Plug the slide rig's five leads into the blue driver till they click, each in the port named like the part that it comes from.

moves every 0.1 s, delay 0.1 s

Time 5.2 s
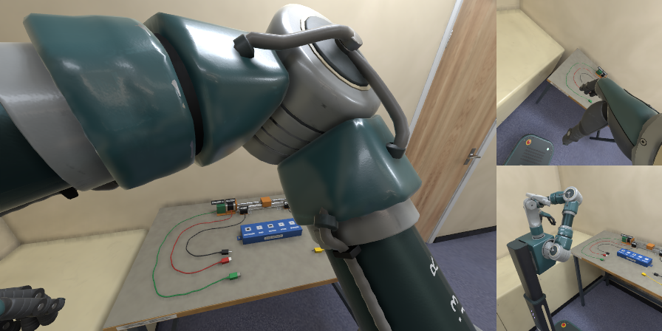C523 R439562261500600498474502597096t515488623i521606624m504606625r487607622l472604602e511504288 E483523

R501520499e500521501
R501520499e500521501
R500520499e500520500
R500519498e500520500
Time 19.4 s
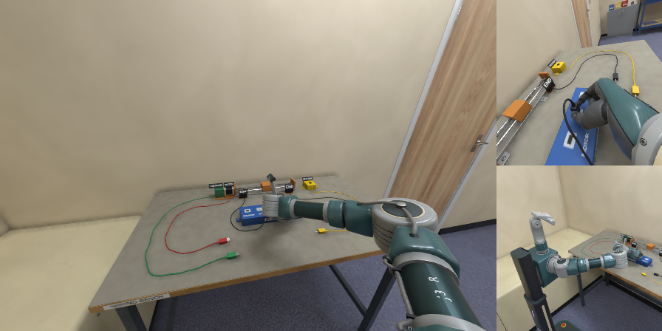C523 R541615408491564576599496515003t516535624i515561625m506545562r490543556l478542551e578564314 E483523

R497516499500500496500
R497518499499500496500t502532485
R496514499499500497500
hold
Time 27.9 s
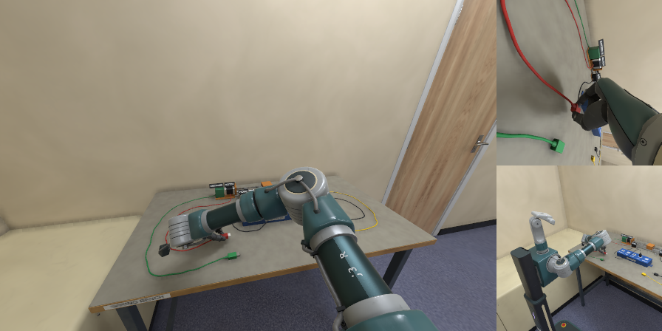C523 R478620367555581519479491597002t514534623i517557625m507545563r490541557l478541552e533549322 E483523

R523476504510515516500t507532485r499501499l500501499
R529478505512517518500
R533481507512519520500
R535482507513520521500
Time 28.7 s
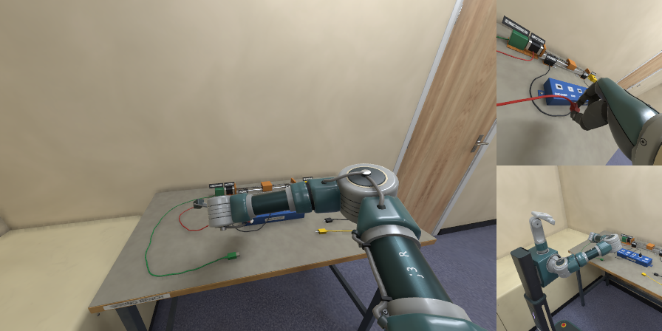C523 R504605374516593533546464581002t518534624i516557625m507545563r490542556l478542551e563548318 E483523

R536493510513520521500
R536495511513521521500
R535496511513521521500
R534497512513520520500
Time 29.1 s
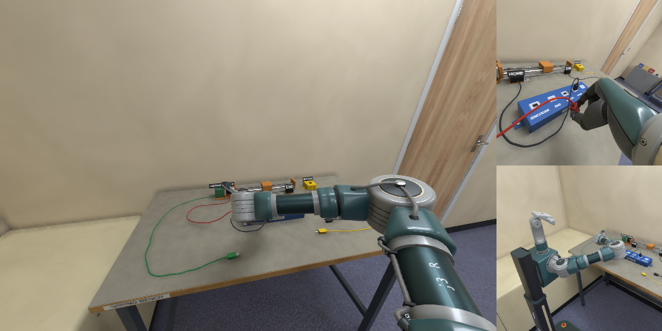C523 R519603380499588548578471555002t518534624i516557625m507545563r490542556l478542551e576553314 E483523

R529499515514520519500
R523501519514519518500
R514505523513518515500
R507508525512516511500t501532485r500501500
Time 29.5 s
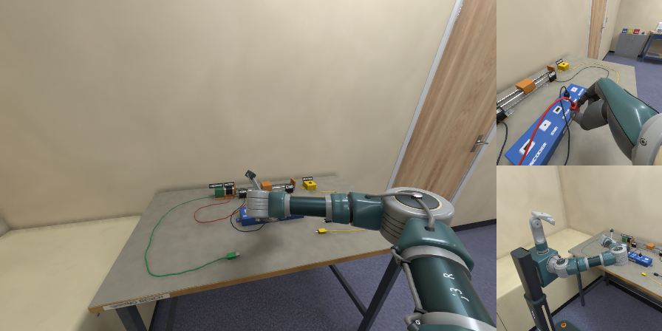C523 R528602387493576564594484529002t519534624i516557625m507545563r490542556l478542551e580557312 E483523

R499511526510512506500
R495513526508509502500
R493513521506506499500
R494511515504503497500
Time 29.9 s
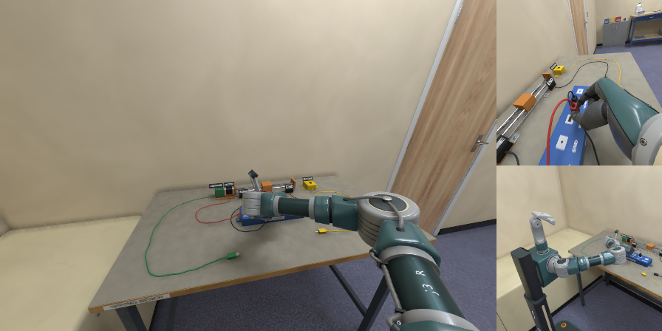C523 R528608400500566575599488510002t517534624i516557625m507545563r490543556l478542551e570563317 E483523

R496507509
R498505505500500498500
hold
hold
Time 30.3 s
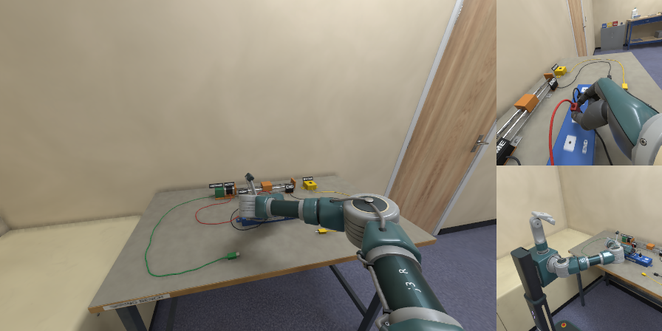C523 R527611403503565576599485509002t516534624i516557625m507545563r490543556l478542551e566565319 E483523

hold
Rt504533485i507466482
hold
hold
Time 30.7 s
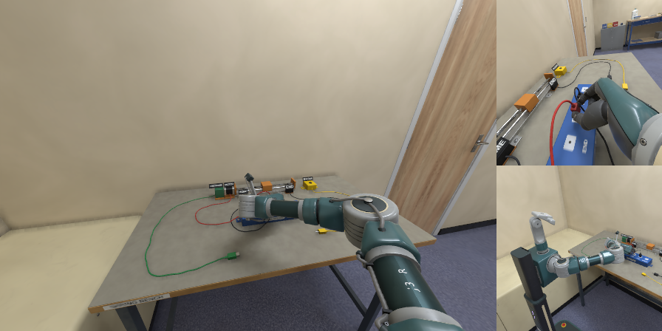C523 R527611403503565576598485509001t514535623i516557626m507545563r490543556l478542551e566565319 E483523

hold
Rt505534484i507464480
hold
hold
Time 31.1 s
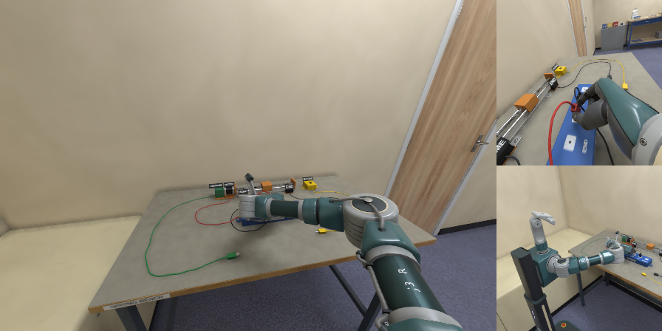C523 R527611403503565576598485509002t512534624i516558626m507545563r490543556l478542551e566565319 E483523

hold
hold
hold
hold
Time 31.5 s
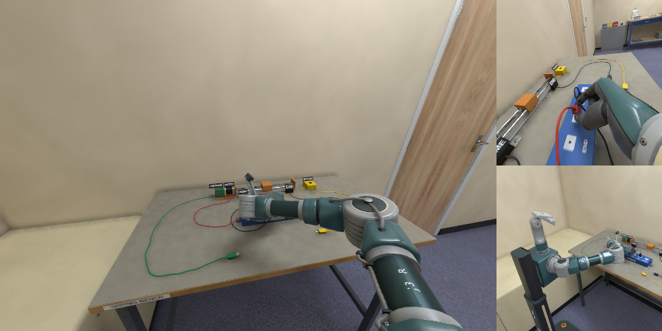C523 R527611403503565576598485509002t507534623i517558626m507545563r490543556l478542551e566565319 E483523

hold
hold
hold
hold
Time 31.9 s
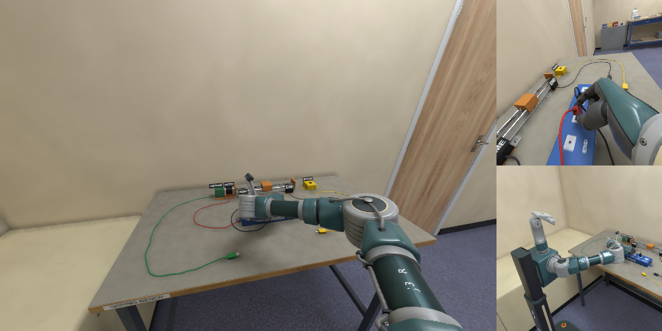C523 R527611403503565576598485509001t504535622i517557626m507545563r490543556l478542551e566565319 E483523

hold
R499497499
R499494499
R500490498
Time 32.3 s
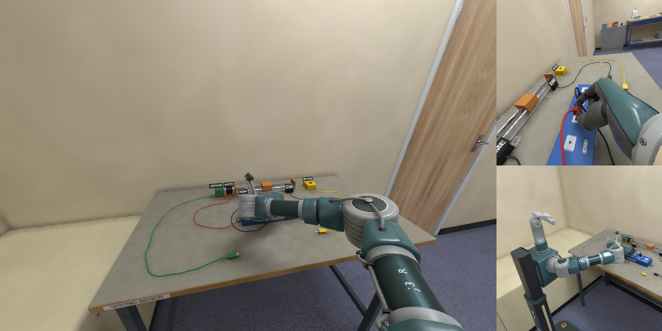C523 R527610403503565576598485509001t504535622i517557626m507545563r490543556l478542551e566564319 E483523

R500487496500499499500
R501485493498497497500
R502485488496495495500
R502488483494492492500
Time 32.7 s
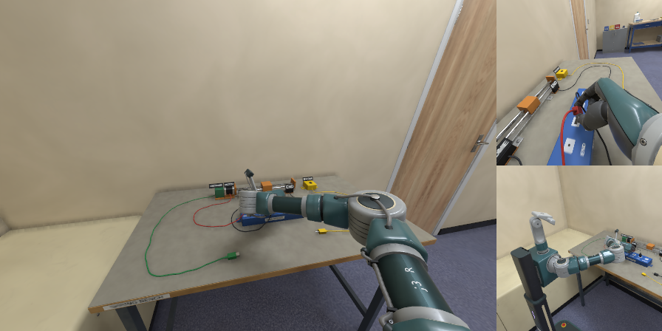C523 R528604401502567574597482514001t504535622i517557626m507545563r490543556l478542551e569561317 E483523

R500492479492490489500
R495496477490487486500
R489499476488485484500
R482502479487485483500
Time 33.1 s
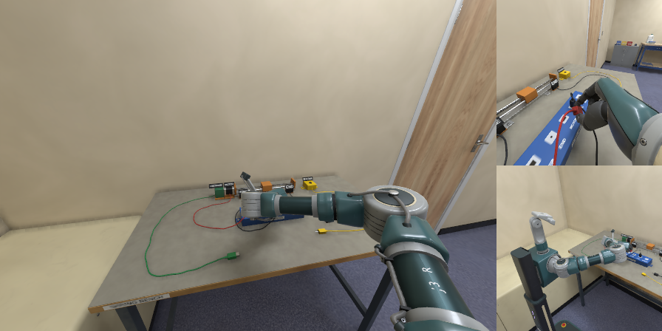C523 R526603391503577564588467535001t504535622i517557626m507545563r490543556l478542551e574557315 E483523

R477504482487484483500
R472506485487484483500
R469506486487484483500
R468506487487484483500
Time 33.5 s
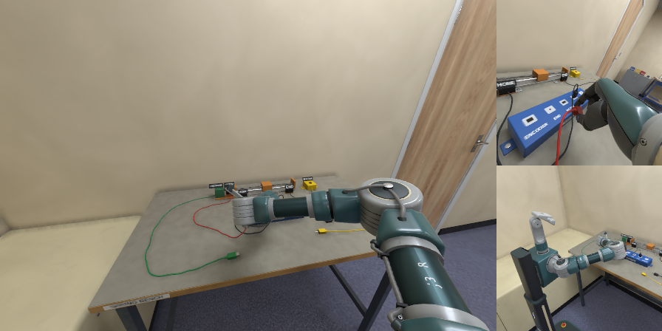C523 R515606385511586549566457561001t504535622i517557626m507545563r490543556l478542551e568553317 E483523

R469506487487484483500
R470506487487484483500
R469506487487484483500
R470506487487484483500
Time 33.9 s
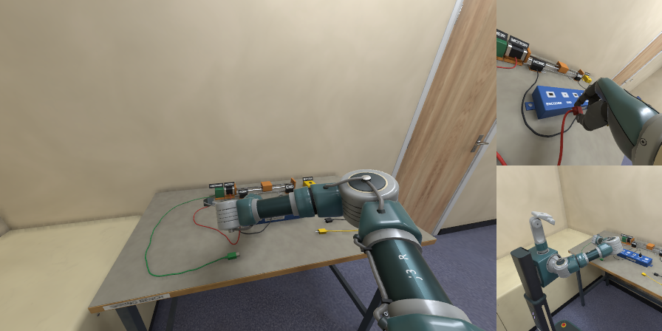C523 R503609379524590536538457582001t504535622i517557626m507545563r490543556l478542551e558550320 E483523

R470507487487484484500
R471506487487484484500
R471506487488484483500
R471506487488484483500
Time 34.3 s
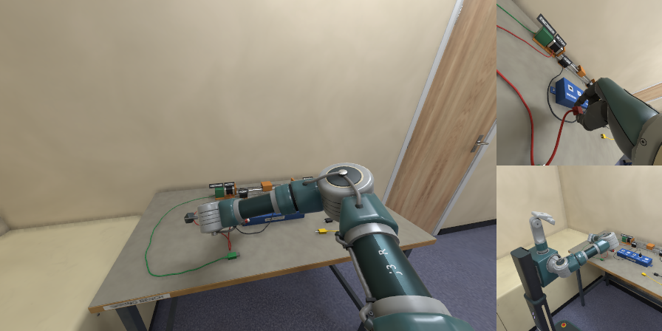C523 R491612374539588526507469595001t504535622i517557626m507545563r490543556l478542551e547547321 E483523

R472507487487484483500
R473508488487484484500
R475509489489485485500
R479512490491488488500
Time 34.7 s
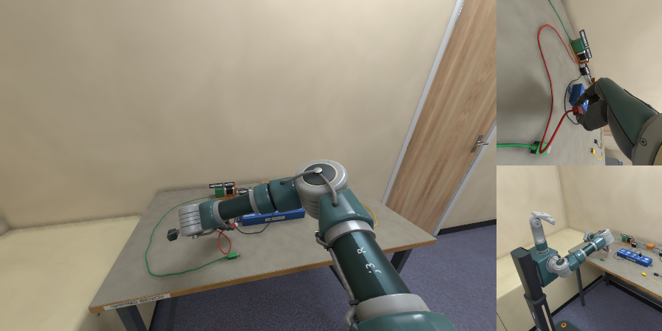C523 R480615369555581521479489597001t504535622i517557626m507545563r490543556l478542551e536546321 E483523

R483514491493491491500
R489514494495494494500
R494514496497496496500
R497511498
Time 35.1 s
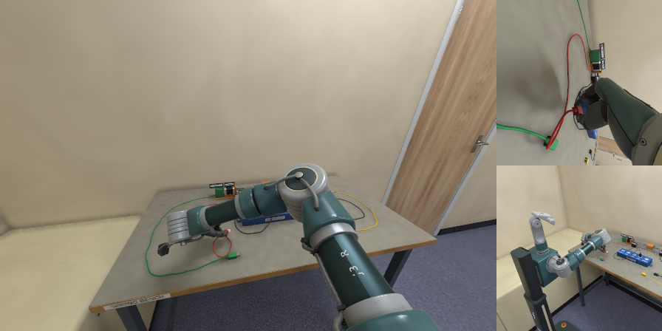C523 R476621367561577520469500595001t504535622i517557626m507545563r490543556l478542551e530549321 E483523

R499507499
R499503499
R500501498
hold
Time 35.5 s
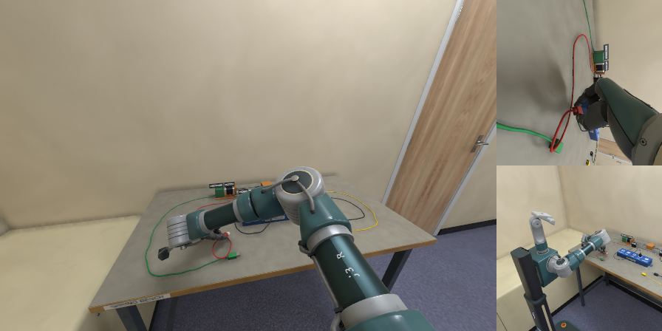C523 R475623366561577520469500595001t504535622i517557626m507545563r490543556l478542551e529550321 E483523

hold
R499500499
R499502499
R499504499
R499504499
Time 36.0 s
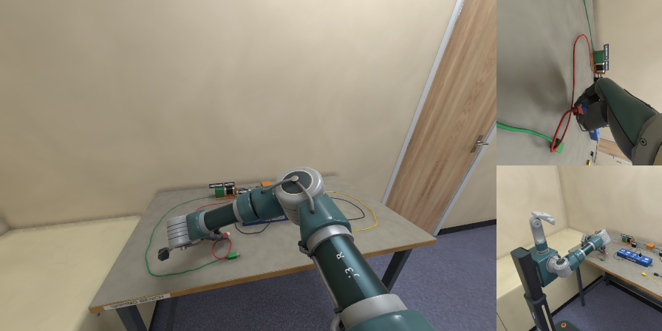C523 R475624366561577520469500595001t504535622i517557626m507545563r490543556l478542551e529551322 E483523

R499505499
R500505499e501510502
R500505499e503512502
R500505499e502512502
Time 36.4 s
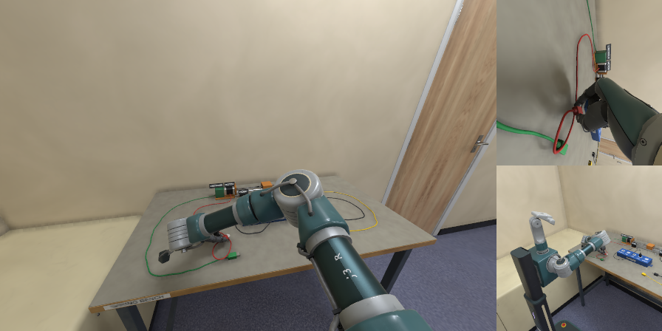C523 R475627367561577520469500595001t504535622i517557626m507545563r490543556l478542551e529554322 E483523

R499504499
R499504499
hold
hold
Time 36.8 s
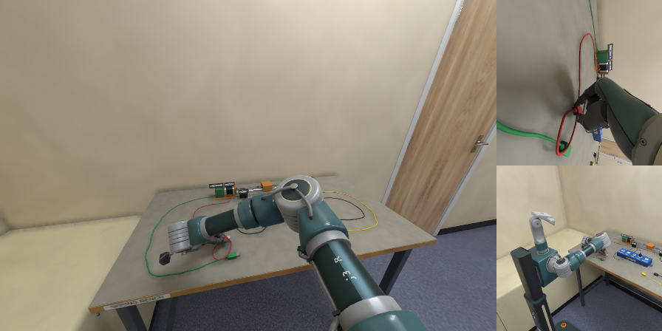C523 R475629367561577520469500595001t504535622i517557626m507545563r490543556l478542551e529556322 E483523

R500499499
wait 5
Rt508518495i502480492
R500500499t499500500i500499500
Rt500499500i500501500
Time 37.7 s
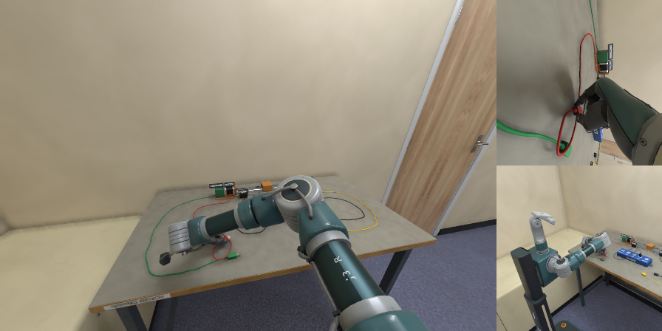C523 R475629367561577520469500595002t504534623i517558626m507545563r490543556l478542551e529556322 E483523

Rt501499500i501501500
Rt501499500i500502500
Rt501498500i500502500
Rt506492501i499510499m500499504r500499502l501498502
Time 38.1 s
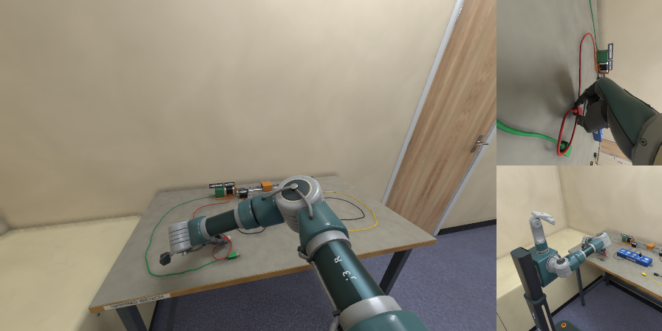C523 R476629367561577520469500595006t503532623i517560626m507545563r490543556l478542551e529556323 E483523

Rt510492501i498510498m500500506r500498506l500499503
Rt509495501i497510498m500500506r500499505l501498506
Rt506501501i499502500m499500506r500499503l500499504
R499497498t503501501m499499505r500500502
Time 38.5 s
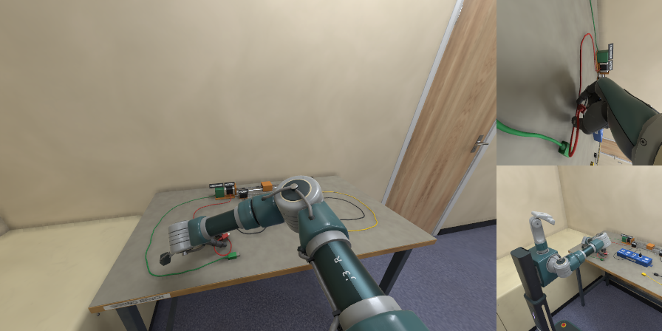C523 R476629367561577520469500595018t513524624i515570624m507544569r490541561l479540556e529556322 E483523

R499493498r500500502l500500502
R498487498t501500500i500498500m500500502r500500502
R497482498r500500502
R496478498r500500502l501500501
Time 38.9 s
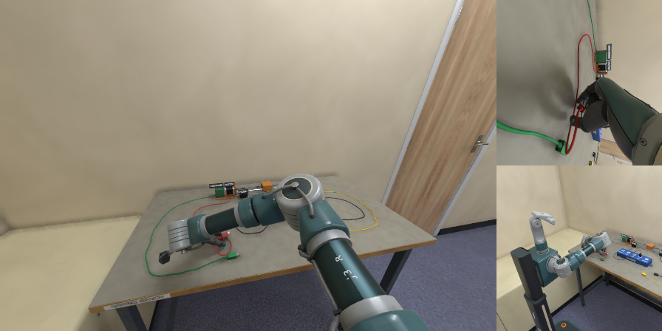C523 R475625366561577520469500595016t515525625i515569625m506543573r490541564l478540558e530553322 E483523

R496476498
R497479497l500500501
R497485498r500499501
R498492498
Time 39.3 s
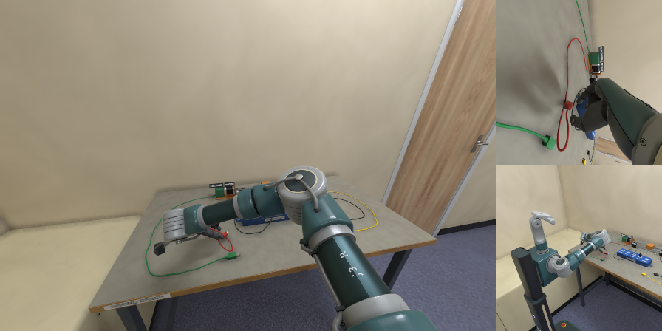C523 R474617366561577520469500595016t515525625i515569625m506543574r490541565l479540559e530549321 E483523

R499496499
hold
hold
hold
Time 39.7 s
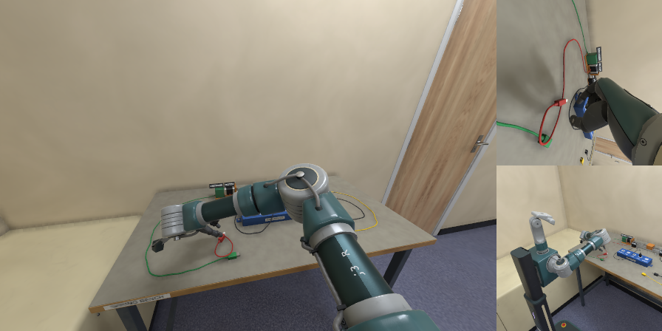C523 R474615366561577520469500595015t515526625i515569625m506543574r490540566l478540559e530548321 E483523

hold
R499499498500498500500
R499499498500496500500
R500499499500493500500
R500500499500489500500
R500499498500485500500
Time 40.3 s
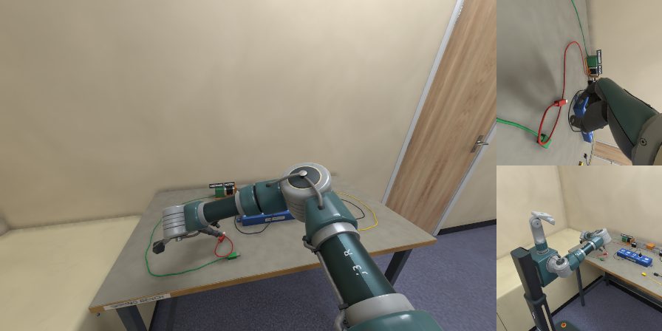C523 R474615366560577524463500593015t515526625i515569625m506543574r490540566l478540559e532547321 E483523

R501499498500482500500l501499500
R501499499500480500500
R501499499500479500500
R501499499500479500500
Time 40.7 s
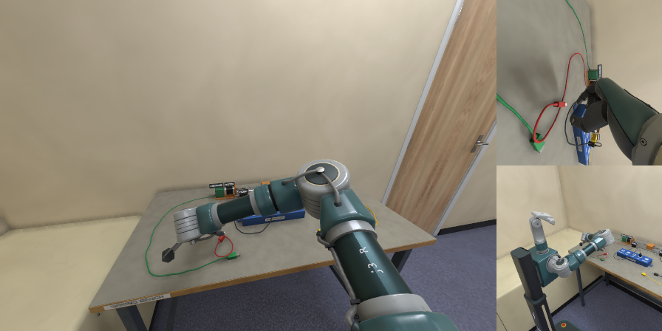C523 R473614367550577540438500578015t515526625i515569625m506543574r490540566l479539559e543545321 E483523

R501499499500479500500
R501499499500480500500
R501499499500481500500
R500499499500484501500
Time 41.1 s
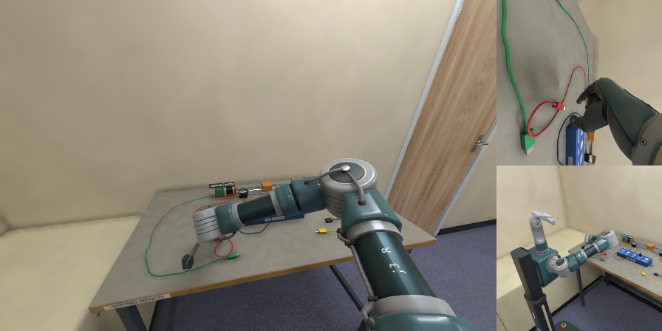C523 R473614367536576553417501556015t515526625i515569625m506543574r490540566l479539559e554545319 E483523

R500499499500488501500
R500499499500491500500
R500499499500494500500
R500500499500497500500
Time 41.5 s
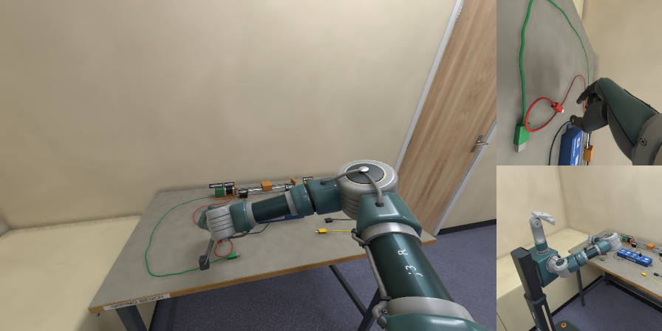C523 R473614367526577559409500541015t515526625i515569625m506543574r490540566l479539559e559545318 E483523

hold
hold
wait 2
R497504501
R495510504
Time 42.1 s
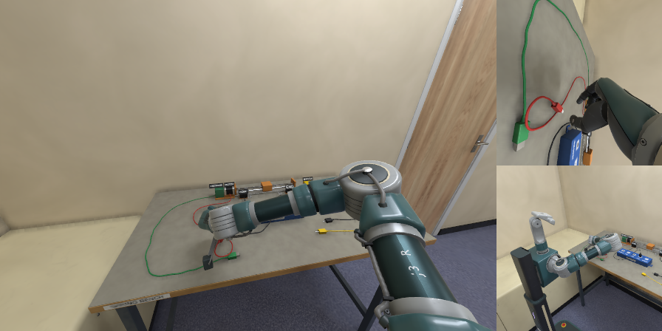C523 R473614368526577559408500539015t515526625i515569625m506543574r490540566l479539559e559546319 E483523

R493516507
R493518507500499500500
R495515504
R498510501
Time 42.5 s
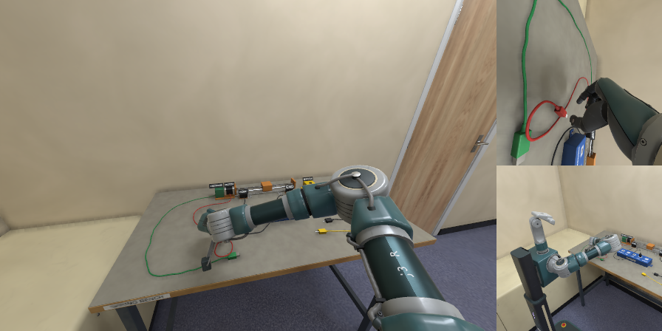C523 R471621371525577559408501539015t515526625i515569625m506543574r490540566l479539559e556550320 E483523

R499507499
R498506499
R497504500
R496503500
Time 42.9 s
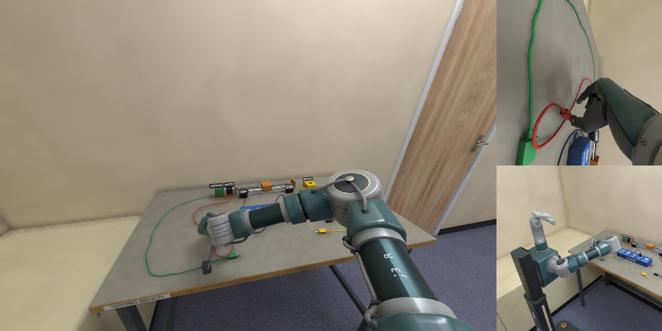C523 R470625371525577559408500539015t515526625i515569625m506543574r490540566l479539559e555552321 E483523

R495501500
R495500501
R494499502
R494499501
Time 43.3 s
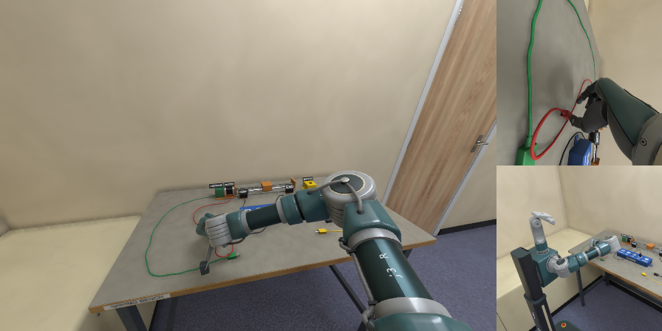C523 R469625372525577559408500539016t515525625i515569625m506543574r490540566l479539559e553552321 E483523

R495497500
R496495500
R498490499
R500486497
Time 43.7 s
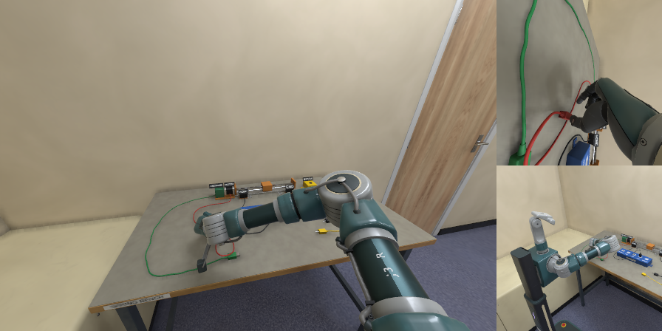C523 R467624373525577559408500539016t515525625i515569625m506543574r490540566l479539559e552551321 E483523

R503482494
R506480490
R507483489
R506487491
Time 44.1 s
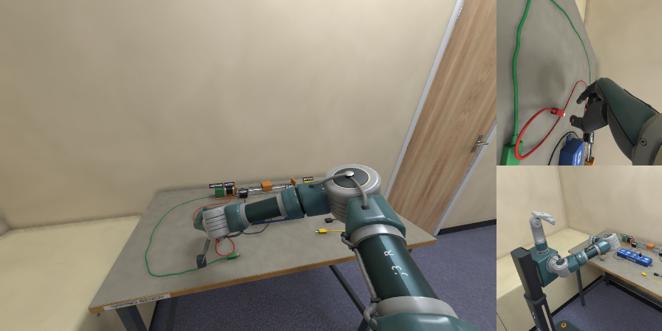C523 R469616370525577559408500539016t515525625i515569625m506543574r490540566l479539559e556546320 E483523

R503493495
hold
hold
hold
hold
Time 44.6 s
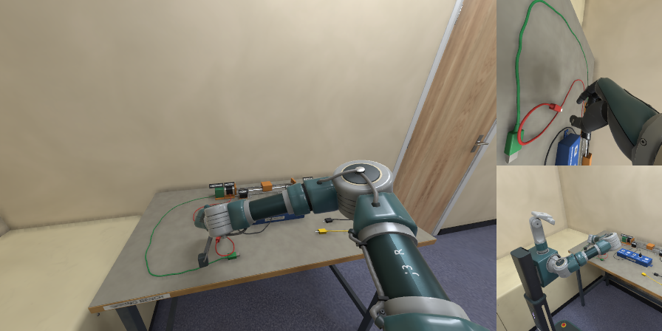C523 R470614368525577559408500539016t515525625i515569625m506543574r490540566l479539559e557545319 E483523

R499500498501502502500
R499500498501503503500
R500500498501505505500
R500499498502508507500
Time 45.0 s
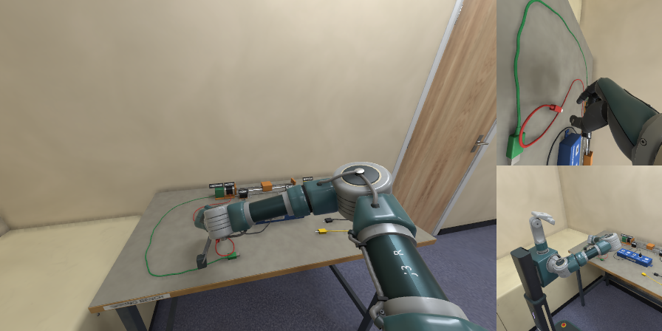C523 R470614368524577559410496543016t515525625i515569625m506543574r490540566l479539559e557547319 E483523

R500500497503511509500
R499500497503514511500
R500500497503515512500
R499500497504516513500
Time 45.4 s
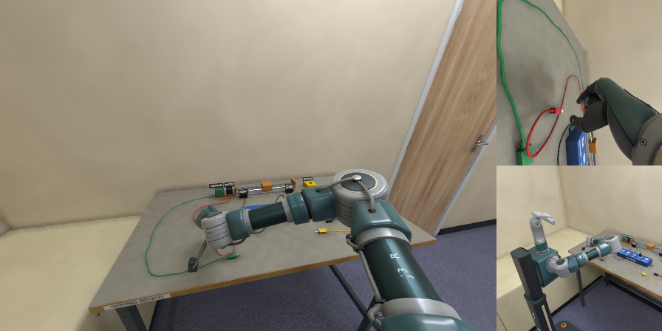C523 R470614368523579557421480559016t515525625i515569625m506543574r490540566l479539559e557552320 E483523

R500501496504516513500
R500501496504516513500
R500500497504516513500
R499500497504516514500
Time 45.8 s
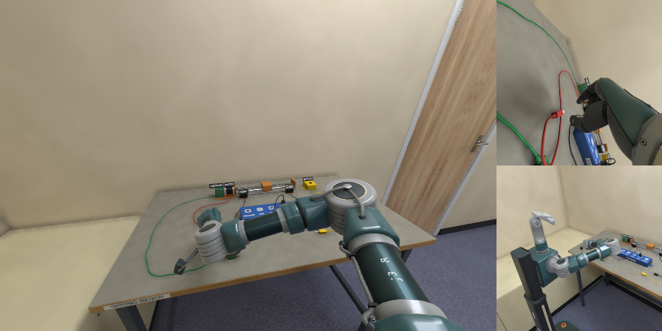C523 R470615366521580556443463573016t515525625i515569625m506543574r490540566l479539559e554559322 E483523

R499500497504516513500
R500501497504516513500e484506502
R500501496504516513500e481496502
R500500496504516513500e480491502
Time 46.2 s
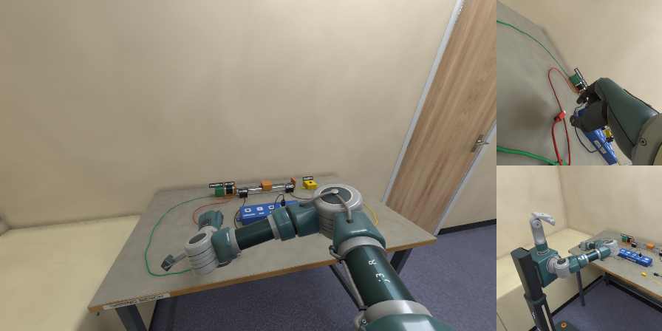C523 R470614365518581556471449581016t515525625i515569625m506543574r490540566l479539559e548560323 E483523

R500500496503516513500e477489501
R500502496503517513500e476490500
R500500497504517513500e475490499
R499500497504516513500e478492499
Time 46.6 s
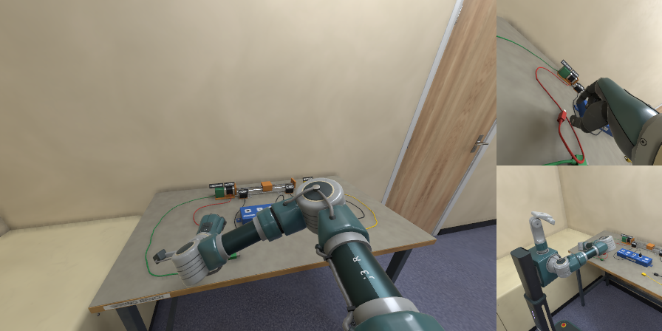C523 R470615365515581557498443582016t515525625i515569625m506543574r490540566l479539559e541557323 E483523

R499500496503516513500e477492498
R500501496503516513500e477490497
R500500496504516513500e479495497
R500500496504516514500
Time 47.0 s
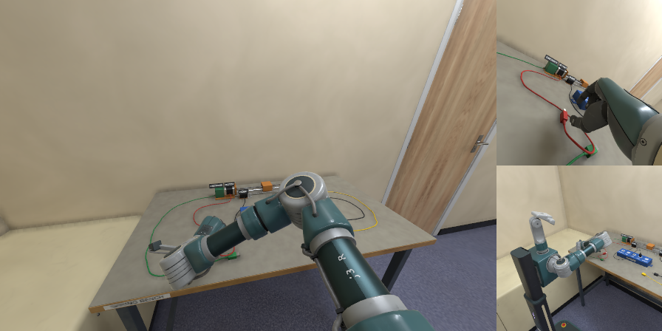C523 R471616363512580558532441574016t515525625i515569625m506543574r490540566l479539559e529553322 E483523

R500500497503517514500e489510500
R500501497503516513500e487505499
R499501496503516513500e485502498
R499501496504516513500e484500497
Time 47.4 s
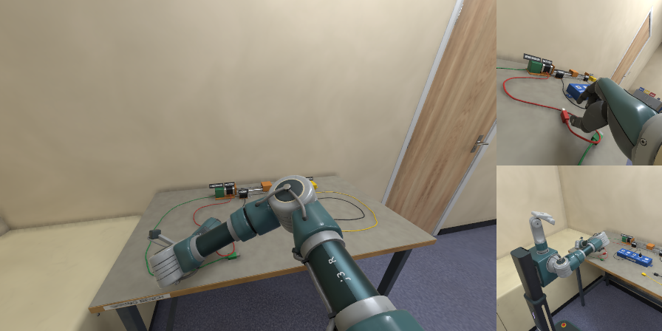C523 R471616363510580559557447562016t515525625i515569625m506543574r490540566l479539559e526555322 E483523

R500500496504516513500e486499497
R500500496503516513500e488498497
R500500496503516514500e491501498
R499501496503516514500e489499497
